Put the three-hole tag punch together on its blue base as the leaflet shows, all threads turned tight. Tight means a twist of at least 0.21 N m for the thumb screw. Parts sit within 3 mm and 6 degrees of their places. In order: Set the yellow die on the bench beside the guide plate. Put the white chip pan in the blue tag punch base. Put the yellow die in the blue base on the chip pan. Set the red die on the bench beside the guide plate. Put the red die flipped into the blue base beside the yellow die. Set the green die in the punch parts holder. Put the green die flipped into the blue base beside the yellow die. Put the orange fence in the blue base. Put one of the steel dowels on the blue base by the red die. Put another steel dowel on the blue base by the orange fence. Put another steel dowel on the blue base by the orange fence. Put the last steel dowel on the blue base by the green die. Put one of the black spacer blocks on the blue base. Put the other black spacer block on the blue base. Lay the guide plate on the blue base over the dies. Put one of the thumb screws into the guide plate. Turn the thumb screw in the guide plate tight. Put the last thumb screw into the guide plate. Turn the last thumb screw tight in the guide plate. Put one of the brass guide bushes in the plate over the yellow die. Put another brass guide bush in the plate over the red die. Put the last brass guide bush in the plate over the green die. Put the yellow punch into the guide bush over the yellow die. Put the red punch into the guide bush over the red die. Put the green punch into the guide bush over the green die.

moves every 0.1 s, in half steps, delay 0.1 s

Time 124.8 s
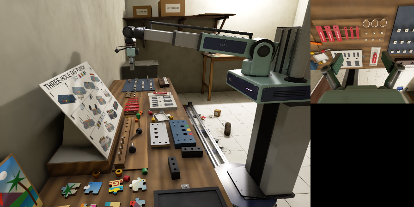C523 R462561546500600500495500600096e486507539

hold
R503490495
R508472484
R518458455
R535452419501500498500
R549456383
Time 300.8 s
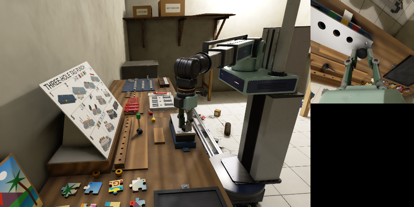C523 R528592404500600500557500418026e545534423

R500500500500598500500
R500500500500638500500
R500500500500656500500
R500500500500664500500
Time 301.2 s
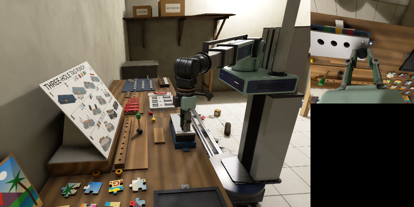C523 R528592404500600500511500401026e545534423

R500500500500666500500
R500500500500666500500
R500500500500666500500
R500500500500666500500
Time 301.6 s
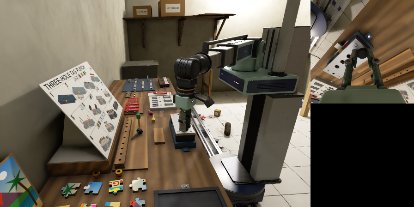C523 R528592404500600500430500429026e545534423

R500500500500668500500
R500500500500668500500
R500500500500668500500
R500500500500666500500
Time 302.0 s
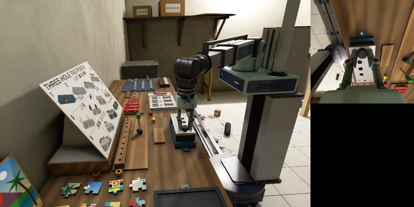C523 R528592404500600500401500511026e545534423

R500500500500666500500
R500500500500666500500
R500500500500668500500
R500500500500668500500
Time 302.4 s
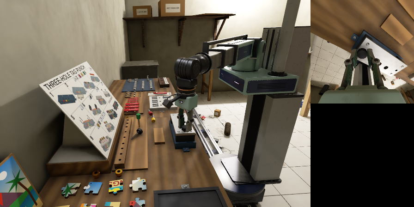C523 R528592404500600500446500584026e545534423

R500500500500668500500
R500500500500666500500
R500500500500666500500
R500500500500666500500
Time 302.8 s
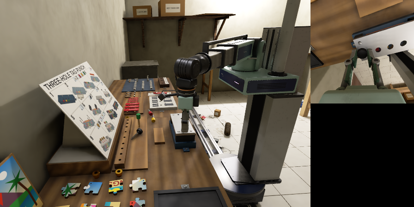C523 R528592404500600500533500594026e545534422

R500500500500668500500
R500500500500668500500
R500500500500668500500
R500500500500666500500
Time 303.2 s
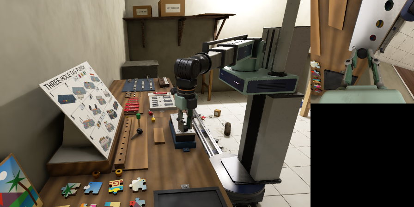C523 R528592404500600500594500533026e545534422

R500500500500658500500
R500500500500616500500
R500500500500568500500
hold
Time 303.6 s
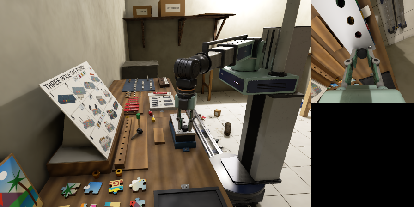C523 R528592404500600500590500457026e545534423

hold
hold
hold
R500500500500500500511
hold
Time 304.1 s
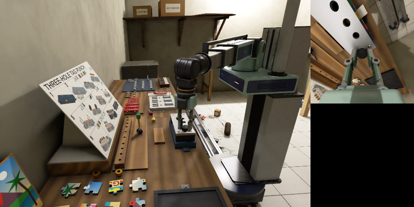C523 R528592404500600500587500451026e545534423

hold
hold
R500500500500492500500
R500500500500450500500
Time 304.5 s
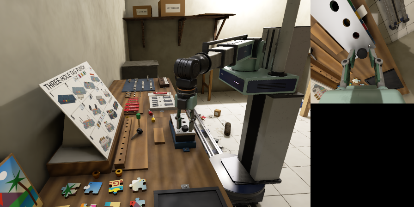C523 R528592404500600500587500451038e545534423

R500500500500402500500
R500500500500364500500
R500500500500344500500
R500500500500336500500
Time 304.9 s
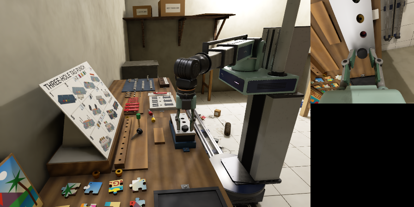C523 R528592404500600500600500498037e545534422

R500500500500334500500
R500500500500334500500
R500500500500334500500
R500500500500334500500
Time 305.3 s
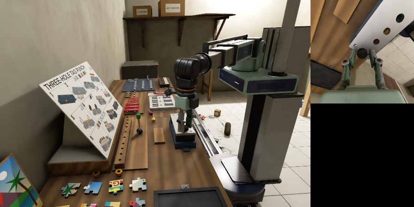C523 R528592404500600500564500577037e545534422

R500500500500334500500
R500500500500334500500
R500500500500332500500
R500500500500332500500
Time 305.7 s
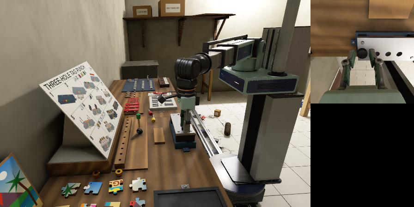C523 R528592404500600500480500598037e545534423

R500500500500332500500
R500500500500334500500
R500500500500334500500
R500500500500334500500
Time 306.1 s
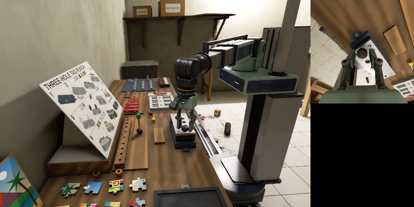C523 R528592404500600500411500545037e545534423

R500500500500334500500
R500500500500334500500
R500500500500334500500
R500500500500332500500
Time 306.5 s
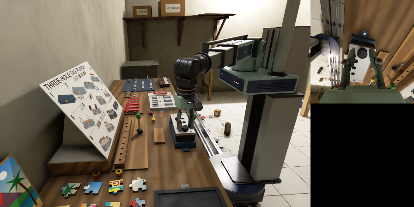C523 R528592404500600500409500459037e545534423

R500500500500332500500
R500500500500332500500
R500500500500334500500
R500500500500334500500
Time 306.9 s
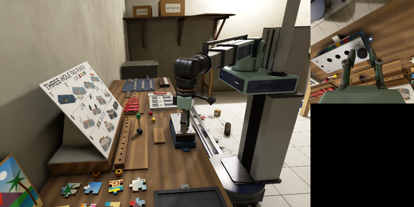C523 R528592404500600500476500403037e545534423

R500500500499342502479
R500500500499384502500
R500500500500432500500
hold
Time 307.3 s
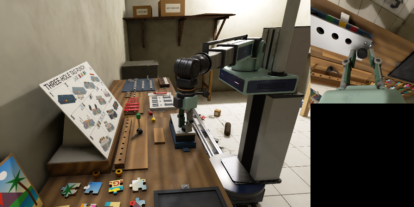C523 R528592404500600500551500414028e545534423

hold
hold
R500500500500508500490
R500500500500548500500
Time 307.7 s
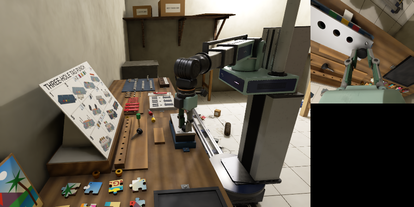C523 R528592404500600500557500418026e545534423

R500500500500596500500
R500500500500634500500
R500500500500654500500
R500500500500660500500
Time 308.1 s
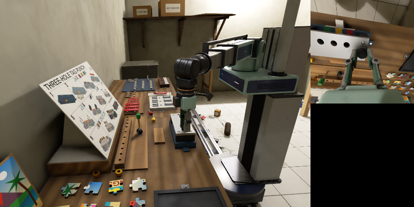C523 R528592404500600500512500401026e545534423

R500500500500662500500
R500500500500662500500
R500500500500664500500
R500500500500664500500
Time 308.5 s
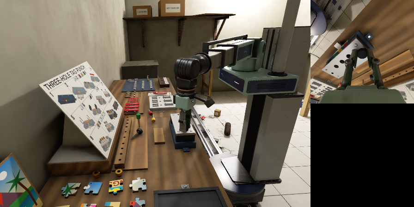C523 R528592404500600500432500427026e545534423

R500500500500664500500
R500500500500664500500
R500500500500664500500
R500500500500664500500
